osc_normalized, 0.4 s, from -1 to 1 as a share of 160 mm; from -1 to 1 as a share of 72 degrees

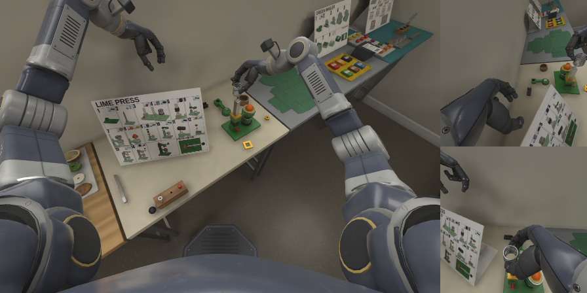R 637 -72 286, -20 53 -82, 94 35 0, 30, tips 15 23 124, 23 68 125, 6 68 125, -10 43 56, -22 42 51. L 663 230 366, -15 -19 -97, -93 36 8, 42, tips 15 -19 124, 24 -75 125, 6 -75 125, -10 -41 66, -22 -39 60. Base. Head 0 58. Camera 105 0 700, 53 0 -85, 0 -100 0

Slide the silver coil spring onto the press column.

[0.026, -0.025, -0.002, 0.000, 0.000, -0.004, 0.68, 0.000, 0.000, 0.000, 0.000, 0.000, 0.000, 0.000, 0.000, 0.000, 0.000, 0.000, 0.000, 0.000, 0.000, 0.000, 0.000, 0.000, 0.000, 0.000, 0.000, 0.000, 0.13, 0.000, 0.000, 0.000, 0.000, 0.000, 0.000, 0.000, 0.000, 0.000, 0.000, 0.000, 0.000, 0.000, 0.000, 0.000, 0.000, 0.000, 0.000, 0.000, 0.000]
